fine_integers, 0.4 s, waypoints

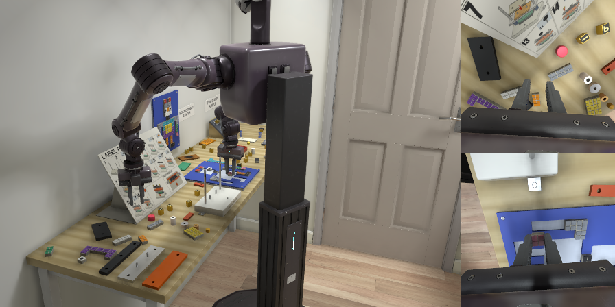R 261 -27 63, 0 -1 -100, 85 53 0, 19. L 153 478 111, 0 -1 -100, -34 -94 1, 25. Base. Camera -1095 1026 766, 74 -58 -34, -61 -79 1
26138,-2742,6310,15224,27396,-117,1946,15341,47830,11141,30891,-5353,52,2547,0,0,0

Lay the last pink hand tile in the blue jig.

25683,-1935,3514,15443,27286,28,1130,15352,47803,11143,30903,-5356,55,2547,8,-13,3
